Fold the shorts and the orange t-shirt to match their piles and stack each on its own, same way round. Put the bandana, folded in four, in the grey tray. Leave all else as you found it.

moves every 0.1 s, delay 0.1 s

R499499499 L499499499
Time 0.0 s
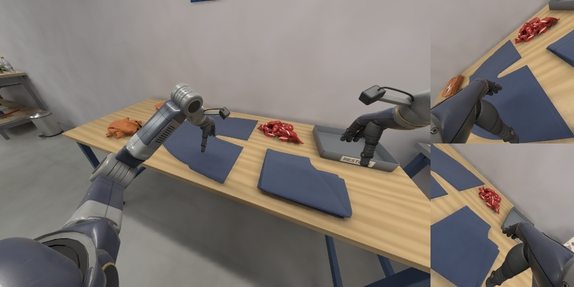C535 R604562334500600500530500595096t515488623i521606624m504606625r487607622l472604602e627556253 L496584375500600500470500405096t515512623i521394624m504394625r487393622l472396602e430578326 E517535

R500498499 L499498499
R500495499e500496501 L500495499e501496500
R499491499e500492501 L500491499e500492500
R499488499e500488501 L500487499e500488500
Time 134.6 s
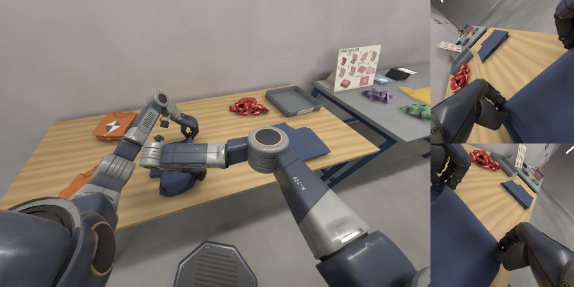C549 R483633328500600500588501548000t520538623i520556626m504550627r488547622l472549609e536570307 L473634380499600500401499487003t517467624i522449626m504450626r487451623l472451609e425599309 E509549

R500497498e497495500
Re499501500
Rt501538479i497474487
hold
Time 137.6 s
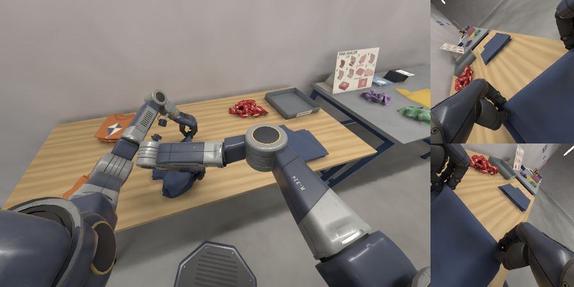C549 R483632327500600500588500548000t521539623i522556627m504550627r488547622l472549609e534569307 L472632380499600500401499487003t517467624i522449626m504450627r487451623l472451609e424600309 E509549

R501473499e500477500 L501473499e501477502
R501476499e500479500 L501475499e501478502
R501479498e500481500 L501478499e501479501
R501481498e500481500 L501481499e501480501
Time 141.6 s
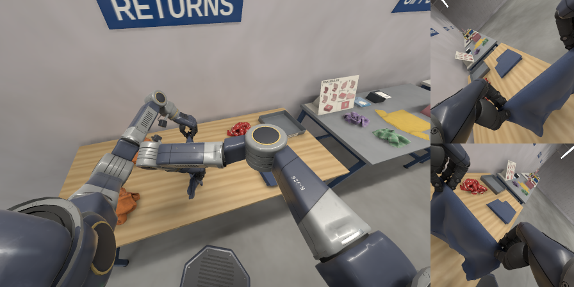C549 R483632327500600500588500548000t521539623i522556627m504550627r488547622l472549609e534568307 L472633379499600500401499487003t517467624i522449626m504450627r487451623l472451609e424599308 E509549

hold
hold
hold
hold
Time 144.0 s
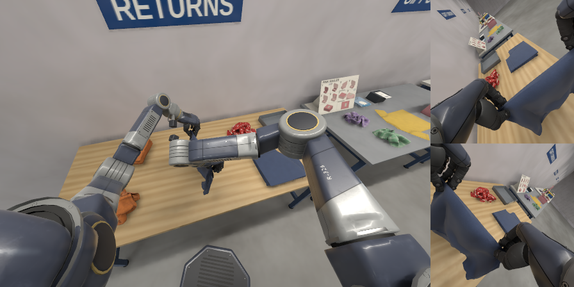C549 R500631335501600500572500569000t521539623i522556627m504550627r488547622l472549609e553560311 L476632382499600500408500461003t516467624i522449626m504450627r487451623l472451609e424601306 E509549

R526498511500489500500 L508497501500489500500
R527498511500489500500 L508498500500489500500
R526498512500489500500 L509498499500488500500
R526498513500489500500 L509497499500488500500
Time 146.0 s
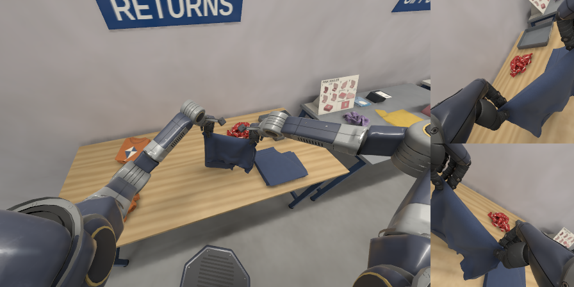C549 R549629369501600500494500600000t523540624i522556627m504549626r488547622l472549609e606552293 L497629381500600499470499405003t515467623i522449626m504450627r486450623l472451609e435607306 E509549

R510498509501494501500t498537478e502500498 L508498497500494500500
R505498504i497472486e499500501 L503498498500496500500
hold
R499499498500500500500
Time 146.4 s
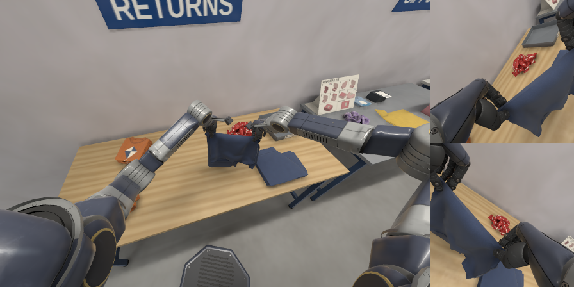C549 R552629373500600500486500599000t523540624i521556627m504548626r488547622l472549609e607553291 L500629381500600499478499402003t515467623i522449626m504450627r486450623l472451609e438607308 E509549

hold
hold
R500499499
hold
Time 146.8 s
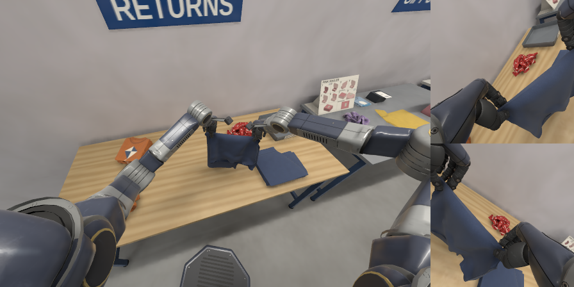C549 R552629373500600500486500599000t523540624i521556627m504548626r488547622l472549609e608553291 L500629381500600499478499403003t515467623i522449626m504450627r486450623l472451609e438607308 E509549

B500496502
B501489504
B502482507
B503477510
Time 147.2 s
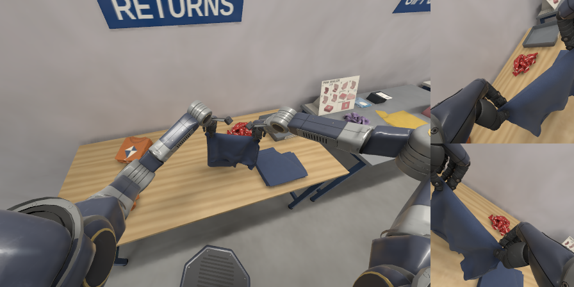C549 R553629373500600500486500599000t523540624i521556627m504548626r488547622l472549609e609553291 L500629381500600499478499403003t515467623i522449626m504450627r486450623l472451609e439607308 E509549

B503471513
B504464515
B505459518
B506454520
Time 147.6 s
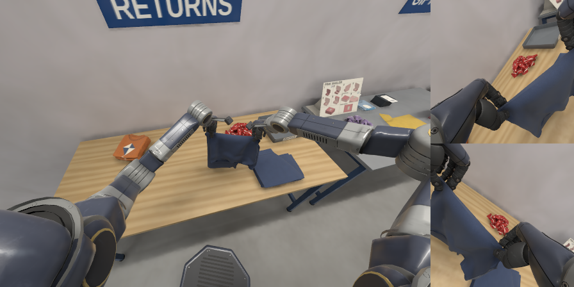C549 R553629373500600500486500599000t523540624i521556627m504548626r488547622l472549609e607553290 L500629381500600499478499403003t515467623i522449626m504450627r486450623l472451609e437607308 E509549

L501499498 B506450522
B507446523
B507442525
B507439526
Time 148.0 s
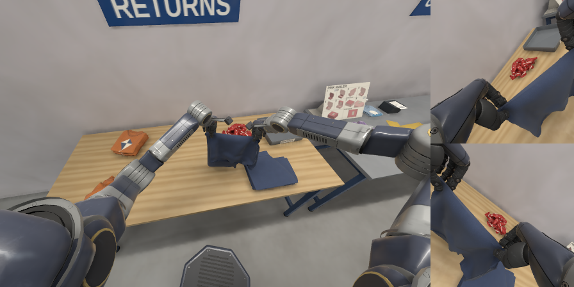C549 R553629373500600500486500599000t523540624i521556627m504548626r488547622l472549609e606553290 L500629381500600499478499403003t514467623i522449626m504449627r486450623l472451609e436607309 E509549

B508437527
B509435528
B509434529
B508434529
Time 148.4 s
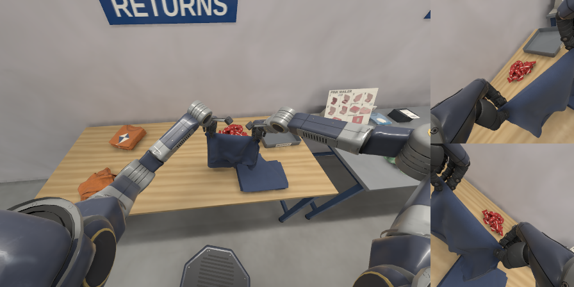C549 R552629373500600500486500599000t523540623i521556627m504548626r488547622l472549609e605553291 L500629381500600499478499403003t514467623i522449626m504449627r486450623l472451609e435607309 E509549

B508434528
Lt506459479 B508435528
B509436528
B508438527
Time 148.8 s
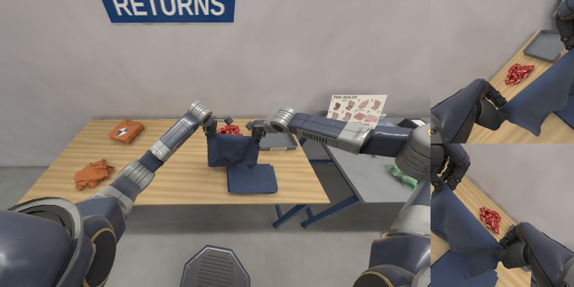C549 R552629373500600500486500599000t524540623i521556627m504548626r488547622l472549609e605553290 L500629381500600499478499403003t514467623i522449626m504449627r486450623l472451609e435607309 E509549

Lr502508496 B507441525
B507445523
B507449522
B506453521
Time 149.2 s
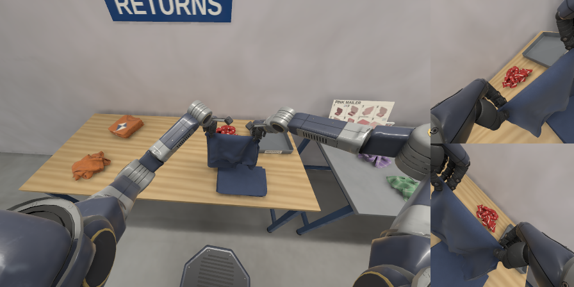C549 R552629373500600500486500599000t524540623i521556627m504548626r488547622l472549609e605553291 L500629381500600499478499403003t514467624i522449626m504450627r486451623l472451609e435607308 E509549

B505458519
B504463516
B503469513
B502475511
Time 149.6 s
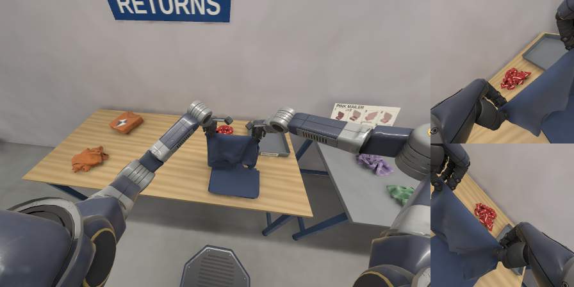C549 R552629373500600500486500599000t524540623i521556627m504548626r488547622l472549609e605553291 L499629381500600499478499403003t514467624i522449626m504450627r486451623l472451609e436607308 E509549

B502481508
B502487505
hold
hold
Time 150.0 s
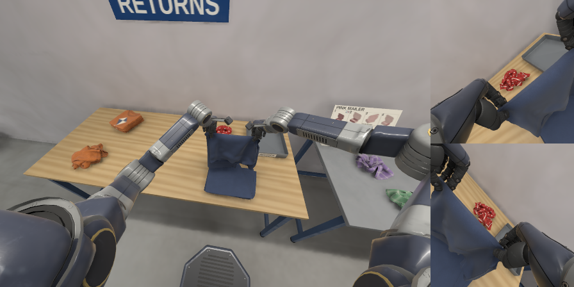C549 R552629373500600500486500599000t524540623i521556627m504548626r488547622l472549609e606553291 L499629381500600499478499403003t514467624i522449626m504450627r486451623l472451609e437607308 E509549

hold
hold
hold
hold
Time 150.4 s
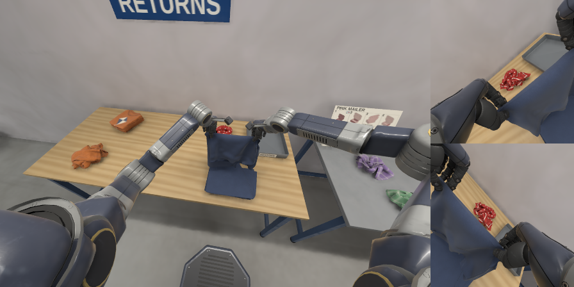C549 R552629373500600500486500599000t524540623i521556627m504548626r488547622l472549609e608553291 L500629381500600499478499403003t514467624i522449626m504450627r486451623l472451609e439607308 E509549

hold
hold
hold
hold
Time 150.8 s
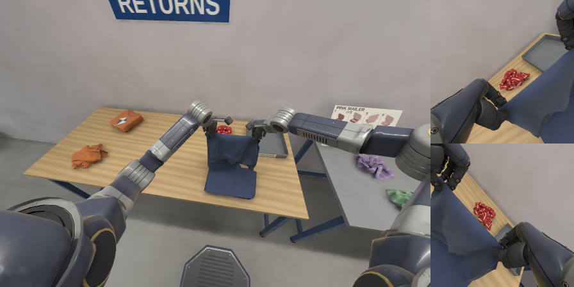C549 R552629373500600500486500599000t524540623i521556627m504548626r488547622l472549609e607553291 L500629381500600499478499403003t514467624i522449626m504450627r486451623l472451609e438607308 E509549

hold
E499500
E488500
E472500
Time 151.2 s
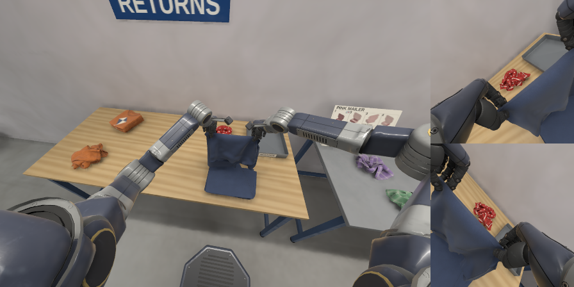C549 R552629373500600500486500599000t524540623i521556627m504548626r488547622l472549609e608553291 L499629381500600499478499402003t514467624i522449626m504450627r486451623l472451609e438607307 E508549

E462500
E469500
hold
hold
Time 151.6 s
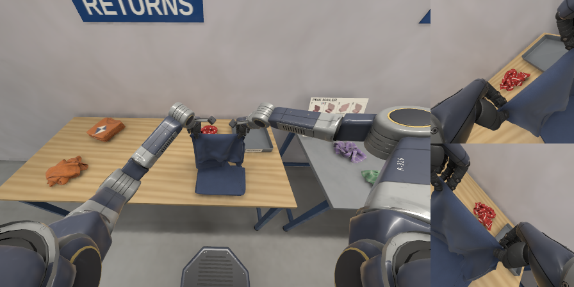C549 R533629378500600500473500596000t524540623i521556627m504548626r488547622l472549609e599553305 L479629379500600499491499400003t514467624i522449626m504450627r486451622l472451609e428607298 E501549

hold
hold
hold
hold
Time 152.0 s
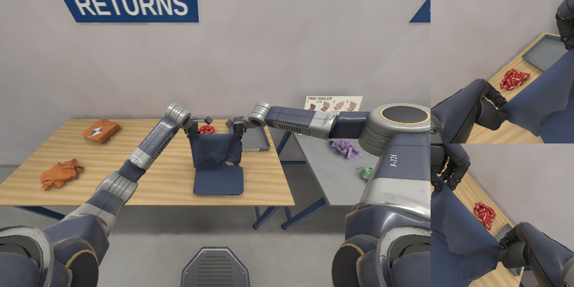C549 R531629378500600500471500596000t524540623i521556627m504548626r488547622l472549609e598553306 L477629379500600499493499400003t514467624i522449626m504450627r486451622l472451609e427607297 E500549

hold
hold
hold
hold
R501499504 L501499504
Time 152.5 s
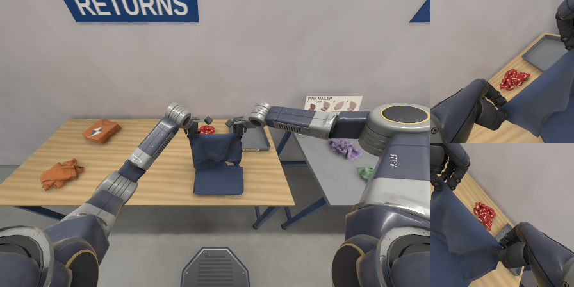C549 R531629378500600500471500596000t524540623i521556627m504548626r488547622l472549609e598553306 L477629379500600499493499400003t514467624i522449626m504450627r486451622l472451609e427607297 E500549

R502499510501500500500 L502498510501500500500
R502499517502500500500 L502498517502500500500
R503499523502500500500 L503499522502500500500
R504499525502500500500 L503498524502499500500
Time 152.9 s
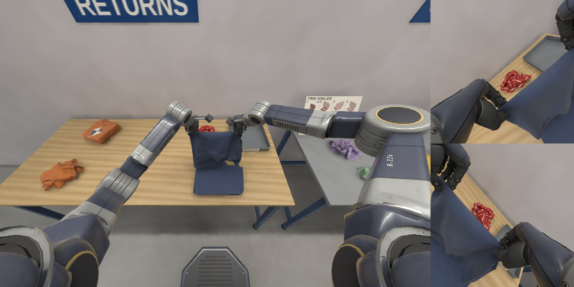C549 R531629383500600502471498596000t524540623i521556627m504548626r488547622l472549609e596555307 L478629383500600500493500400003t514467624i522449626m504450627r486451622l472451609e429605299 E500549

R504499524502500500500e486507509 L503497524503499500500
R503499524502500499500 L503497524503500500500
R503498524503500499500 L503498524503500500500
R503498524 L503498524
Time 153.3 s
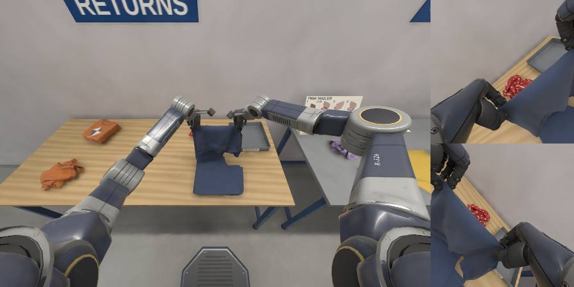C549 R533629395500600504471497596000t524540623i521556627m504548626r488547622l472549609e591558310 L480629394500600503493503400003t514467624i522449626m504450627r486451622l472451609e433600304 E500549

R504499524502501500500 L503497524503500500500
R504499524503501500500 L503497524503500500500
R504499523503500500500 L503498523503499500500
R503498519 L502498518
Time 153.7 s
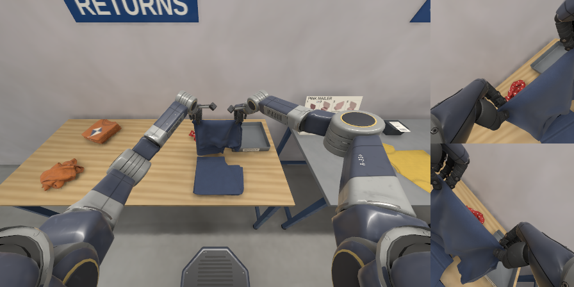C549 R534629406500600507472494596000t524541623i521556627m504548626r488547622l472549609e585563313 L481628406500600506493506400003t514467624i522449626m504449627r486451622l472451609e440594309 E500549

R502499512 L501498512502500500500
R501498505 L500498505
Re494499501 L500498500
R500498497501500500500
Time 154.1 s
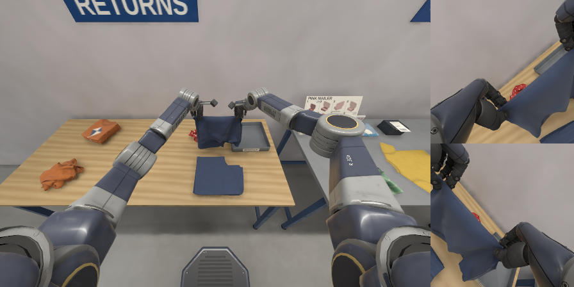C549 R535629413500600508472493596000t524541623i521556627m504548626r488547622l472549609e579566315 L482628412500600508493508401003t514467624i522449626m504449627r486451622l472451609e444590311 E500549

hold
hold
R500500498 L499500498
R499505498e496508501 L499505498e500503502
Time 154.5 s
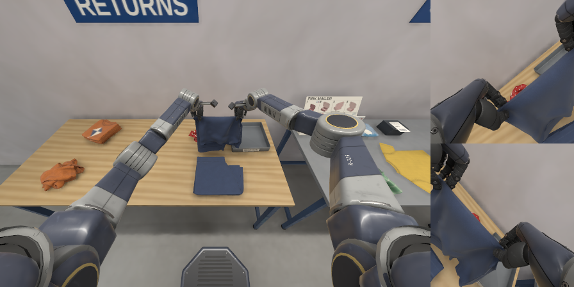C549 R535630413500600508472492596000t524541623i521556627m504548626r488547622l472549609e579566315 L482629413500600509493509401003t514467624i522449626m504449627r486451622l472451609e444590312 E500549

R499513498e496516501 L499513498e500512502
R499520498e496523501 L499519498e502519502
R500522498e496526501 L499522499e503521501
R500522498e497526501 L499522498e503521501
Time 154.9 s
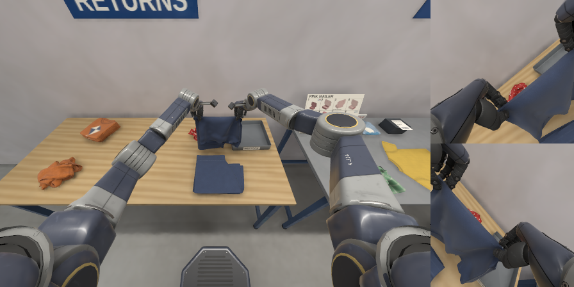C549 R535629413500600508472492596000t524541623i521556627m504548626r488547622l472549609e579565315 L482629413500600509493509401003t514467624i522449626m504449627r486451622l472451609e444589312 E500549

R501518498e497523501 L500518498e502519501
R500510497e497515501 L500510498e502511501
hold
L499498497
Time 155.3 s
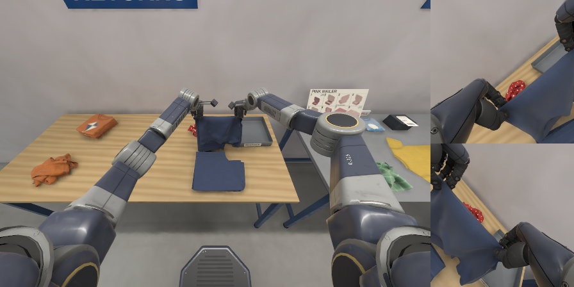C549 R535629413500600508472492596000t524541623i521556627m504548626r488547622l472549609e579565315 L482628413500600509493509401003t514467624i522449626m504449627r486451622l472451609e444589312 E500549

hold
hold
hold
hold
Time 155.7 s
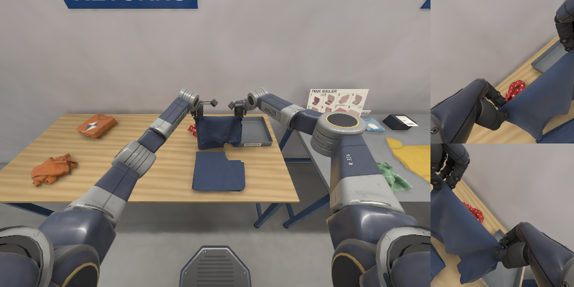C549 R535629413500600508472492596000t524541623i521556627m504548626r488547622l472549609e579565315 L482628413500600509493509401003t514467624i522449626m504449627r486451622l472451609e443589312 E500549

hold
hold
hold
hold
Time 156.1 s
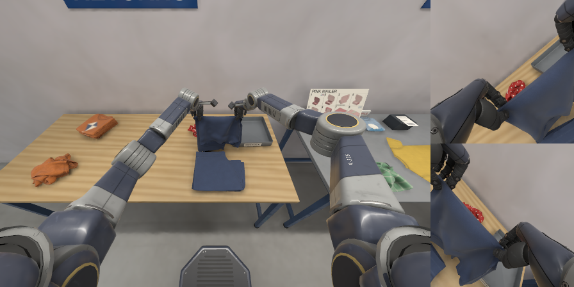C549 R535629413500600508472492596000t524541623i521556627m504548626r488547622l472549609e579565315 L482628412500600509493509401003t514467624i522449626m504449627r486451622l472451609e443589312 E500549

hold
hold
hold
R500499493501500499500 L499499493501500500500
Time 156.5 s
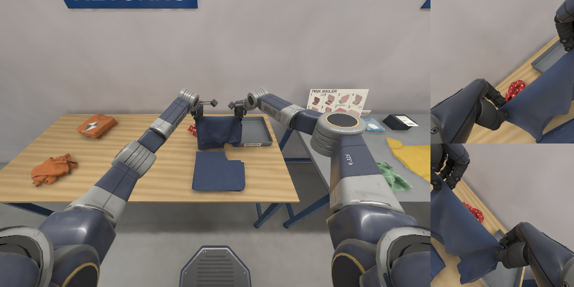C549 R535629413500600508472492596000t524541623i521556627m504548626r488547622l472549609e579565315 L482628413500600509493509401003t514467624i522449626m504449627r486451622l472451609e443589312 E500549

R500499487502500499500 L499499487502499500500
R500500481503501500500 L499501481503499499500
R500502476504501500500 L499502476503500499500
R500504475504500500500 L499504475503500500500
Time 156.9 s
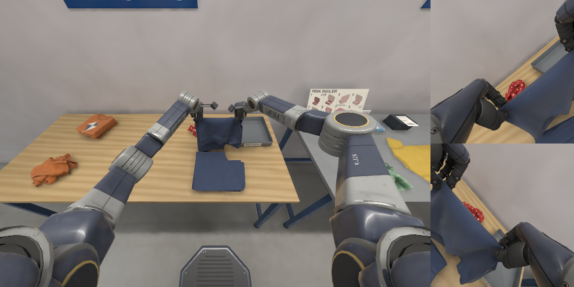C549 R535629409501599511472490595000t524541623i521556627m504548626r488547622l472549609e584563313 L482629408500599512494512401003t514467624i522449626m504449627r486451622l472451609e439594309 E500549

R500505476504500500500 L499505477503500500500
R500508478504500500500e512496495 L499508479504500500500
R500510479504500500500 L499510480504500499500
R500513480504500499500 L499512480504500499500
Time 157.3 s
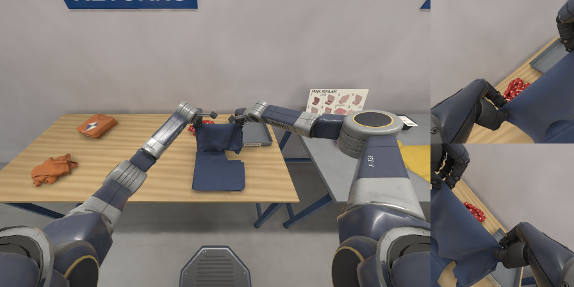C549 R535632400501598518472483595000t524541623i521557627m504548626r488547622l472549609e592560310 L482631399500599517494517402003t514467624i522449626m504449627r486451622l472451609e434603302 E500549

R500515480504500499500 L499514480505500500500
R500516481505500500500 L500516481505500500500
R500516482505500500500 L500517482504500500500
R500516481505500500500 L500516482504500500500
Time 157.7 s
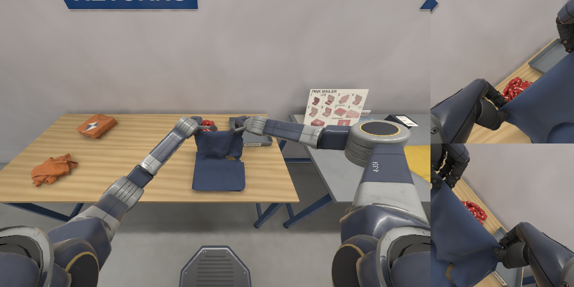C549 R535639392501597524472477593000t524541623i521557627m504548626r488547622l472549609e598566306 L482638391501597524494524403003t514467624i522449626m504449627r486451622l472451609e431613293 E500549

R500515481505500500500e508523489 L499515481505500500500e496515479
R500515481505500499500e507522489 L499515481505500500500
R499515482505500499500e506526487 L499514482505500500500
R500515482504500500500 L500515481505500500500
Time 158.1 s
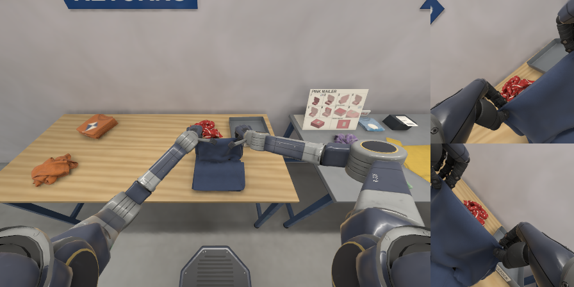C549 R535645385501595531472470591000t524541623i521557627m504548626r488547622l472549609e602577301 L482645384501595531494531405003t514467624i522449626m504449627r486451622l472451609e430620283 E500549

R500515482504500500500 L500515481505500500500
R500515481505500499500 L500515481505500500500
R500515481505500500500 L499515482505499500500
R500515482505500500500i498471486 L499515482505499499500
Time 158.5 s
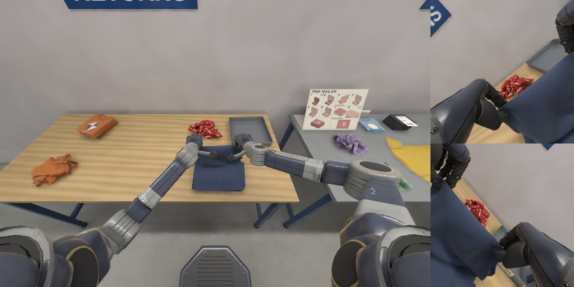C549 R535652378502593538472464589000t524541623i521557627m504547626r488547622l472549609e605589294 L482651377501593538494538408003t514467624i522449626m504449627r486451623l472451609e432627271 E500549

R500515482505500500500 L499515482505500500500
R500514482505500500500e500523480 L499514481505500500500
R500514481505500499500e499521479 L499514481505500500500
R500514481505500499500e498521478 L499514481505500500500
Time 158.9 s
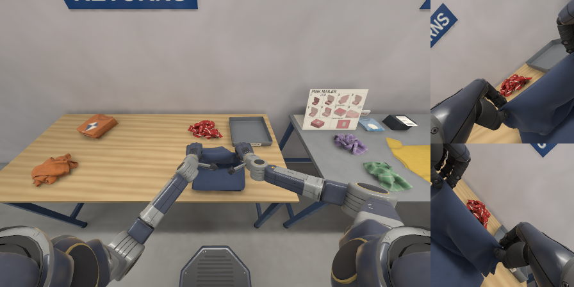C549 R535659370501590544472458586000t524541623i521557627m504547626r488547622l472549609e606600284 L482658370501589545495545411003t514467624i522449626m504449627r486451623l472451609e437632257 E500549

R500515481505500500500e497521477 L500515481505500500500
R500515481505500500500e496520476 L500515481505500500500
R499514481505500500500e496518476 L499514481505500500500
R499514481505500500500e495515478 L498514481505500500500
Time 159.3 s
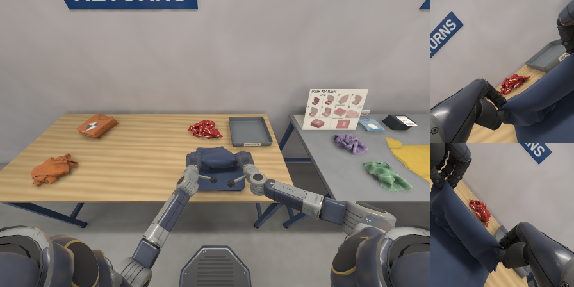C549 R535665363502586551472452583000t524541623i521557627m504547626r488547622l472549609e605609274 L482664362501586551494551414003t514467624i522449626m504449627r486451622l472451609e447635242 E500549

R500514481505500499500e496513480 L498514481505500500500
R500512483505500499500e496510483 L499512482505500499500
R500511485504500500500 L498512483504499500500
R500511485504500500500 L499512484503500500500e579473490
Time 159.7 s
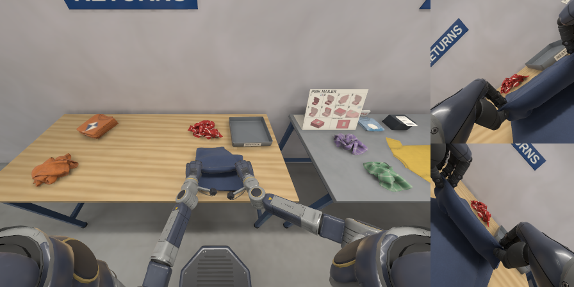C549 R535671356502582557471446579000t524541623i521557627m504547626r488547622l472549609e603615265 L482670355502582557495557418003t514467624i522449626m504449627r486451622l472451609e463633229 E500549

R501513484504500500500 L501511484504500500500e572470503
R500513482505500500500 L500512483506500500500e549475506
R499514481505500499500 L499512481506500500500e529483505
R498512482505500499500 L498512482505500500500e516490503
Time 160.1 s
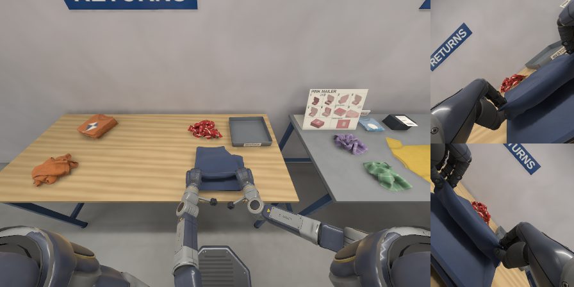C549 R535676349502578563471440575000t524541623i521557627m504548626r488547622l472549609e601617260 L482676348502578562495562422003t514467623i522449626m504449627r486451622l472451609e491621227 E500549

R498509485 L498509485504500500500e508494502
R499506490502500500500 L499506490
R499503495 L499503495501500500500
R499501498
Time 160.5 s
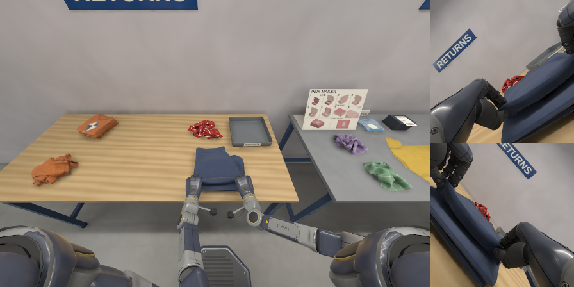C549 R535681343502574567471436571000t524542623i521557627m504548626r488547622l472549609e601618259 L482680343502575567495567426003t514467623i522449626m504449627r486451622l472451609e496618228 E500549

hold
hold
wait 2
R498499499
hold
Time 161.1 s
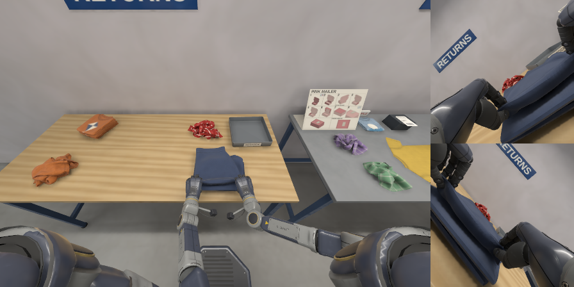C549 R535681343502574567471436571000t524541623i521557627m504548626r488547622l472549609e601619259 L482680342502574567495567426003t514467623i522449626m504449627r486451622l472451609e496618228 E500549

hold
hold
R499501497 L499501497
R499502495 L498502495
R500503493 L498504492
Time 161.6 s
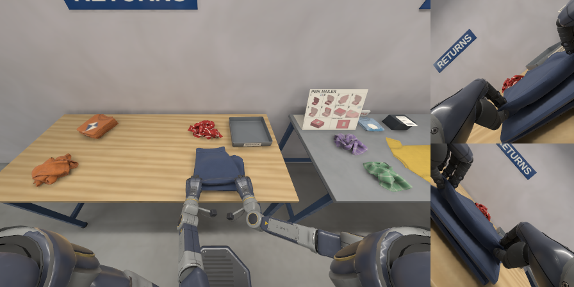C549 R534681342502574567471436571000t524541623i521557627m504548626r488547622l472549609e600619259 L482680342502574567495567426003t514467623i522449626m504449627r486451622l472451609e496618228 E500549

R500504491 L498505490
R500505490 L498505490
R500505490 L498505490
R500504492 L498505492
